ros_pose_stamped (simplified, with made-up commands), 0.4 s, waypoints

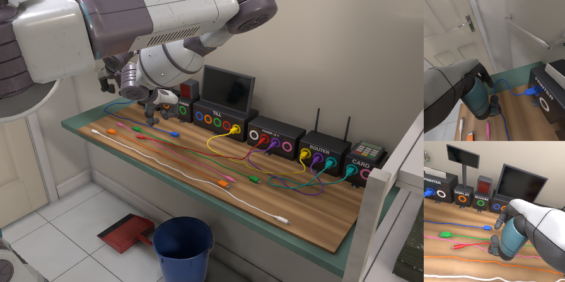R 583 54 108, 9 25 -96, 98 -20 4, 9, tips 24 38 133, 26 79 135, 9 55 93. L 630 354 111, 27 5 -96, 12 -99 -2, 13, tips 24 -35 133, 26 -82 135, 9 -54 93. Base. Camera -223 -839 730, 66 55 -51, 64 -77 0
right_pose: {position: {x: 0.5833, y: 0.0541, z: 0.1075}, orientation: {x: -0.765, y: -0.629, z: -0.117, w: 0.068}}
right_gripper: {position: 0.0086}
right_thumb: {thumb_x: 0.0240, thumb_y: 0.0377, thumb_z: 0.1333}
right_index: {index_x: 0.0261, index_y: 0.0789, index_z: 0.1351}
right_middle: {middle_x: 0.0088, middle_y: 0.0545, middle_z: 0.0926}
left_pose: {position: {x: 0.6302, y: 0.3538, z: 0.1108}, orientation: {x: -0.988, y: -0.060, z: -0.139, w: 0.017}}
left_gripper: {position: 0.0132}
left_thumb: {thumb_x: 0.0244, thumb_y: -0.0347, thumb_z: 0.1330}
left_index: {index_x: 0.0256, index_y: -0.0822, index_z: 0.1354}
left_middle: {middle_x: 0.0086, middle_y: -0.0543, middle_z: 0.0926}
base: {forward: 0.0000, left: 0.0000, turn_left: 0.000}

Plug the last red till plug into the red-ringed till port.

right_pose: {position: {x: 0.5724, y: 0.1157, z: 0.0603}, orientation: {x: -0.649, y: -0.749, z: -0.093, w: 0.099}}
right_gripper: {position: 0.0085}
right_thumb: {thumb_x: 0.0241, thumb_y: 0.0378, thumb_z: 0.1333}
right_index: {index_x: 0.0259, index_y: 0.0793, index_z: 0.1358}
right_middle: {middle_x: 0.0088, middle_y: 0.0546, middle_z: 0.0928}
left_pose: {position: {x: 0.6302, y: 0.3533, z: 0.1104}, orientation: {x: -0.988, y: -0.060, z: -0.139, w: 0.017}}
left_gripper: {position: 0.0133}
left_thumb: {thumb_x: 0.0242, thumb_y: -0.0341, thumb_z: 0.1333}
left_index: {index_x: 0.0255, index_y: -0.0824, index_z: 0.1355}
left_middle: {middle_x: 0.0086, middle_y: -0.0544, middle_z: 0.0928}
base: {forward: -0.0001, left: -0.0002, turn_left: 0.000}
